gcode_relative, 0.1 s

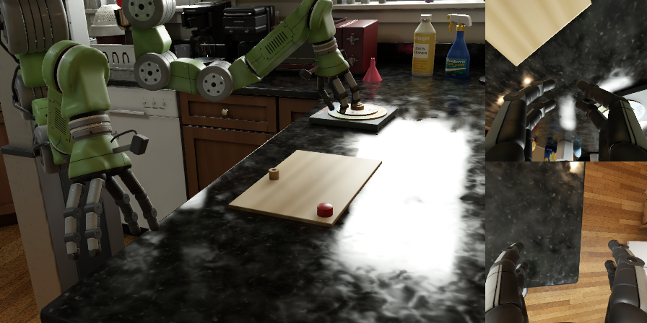R 431 -444 116, 30 -22 -93, 5 -97 24, 126, tips 18 -74 147, 18 74 147, -18 74 147, -18 -74 147. L 554 347 123, 23 19 -96, -77 63 -6, 33, tips 18 24 147, 18 -24 147, -18 -25 147, -18 24 147. Base. Camera 917 -981 483, -42 84 -35, 90 43 -5

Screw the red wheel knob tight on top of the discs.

T2 G91 G1 X4.3 Y-24.3 Z0.4 A-1.3 B0.9 C1.2 S33.0
